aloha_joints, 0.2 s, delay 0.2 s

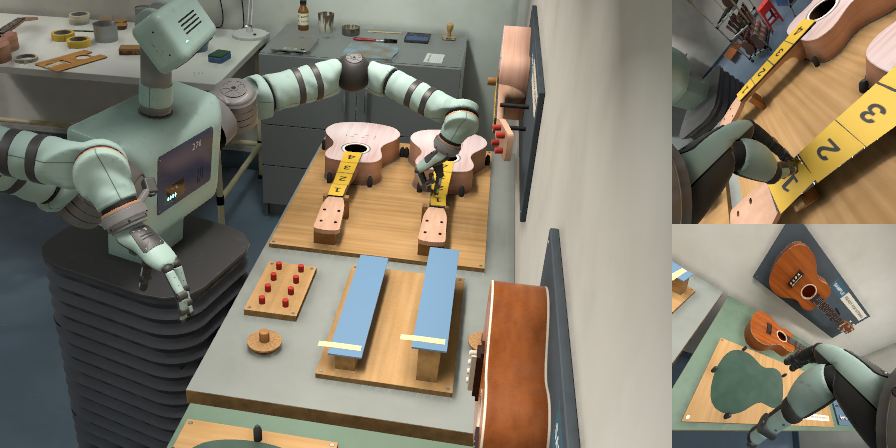R joints 55 136 -39 123 123 -62 54, 382 -433 287, 0 0 -100, 97 -25 0, 81, tips 13 -10 103, 18 89 104, 3 90 105. L joints 86 77 -90 69 -105 118 -13, 487 458 86, 24 9 -97, 91 33 26, 0, tips 13 -35 104, 15 -44 105, 5 -37 53. Torso joints 237. Base. Camera 1005 -1164 934, -38 79 -49, 90 44 2
[1.507, 1.349, -1.564, 1.211, -1.825, 2.066, -0.221, 0.00, 0.013, -0.035, 0.104, 0.015, -0.044, 0.105, 0.005, -0.037, 0.053, 0.952, 2.370, -0.687, 2.155, 2.155, -1.079, 0.950, 1.00, 0.013, -0.010, 0.103, 0.018, 0.089, 0.104, 0.003, 0.090, 0.105, 0.237, 0.000, 0.000, 0.000]

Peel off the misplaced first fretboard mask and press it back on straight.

[1.516, 1.349, -1.567, 1.208, -1.829, 2.077, -0.227, 0.00, 0.014, -0.045, 0.100, 0.016, -0.034, 0.101, 0.005, -0.038, 0.053, 0.953, 2.371, -0.689, 2.156, 2.155, -1.078, 0.948, 1.00, 0.013, -0.010, 0.103, 0.018, 0.089, 0.104, 0.003, 0.090, 0.105, 0.237, 0.000, 0.000, 0.000]
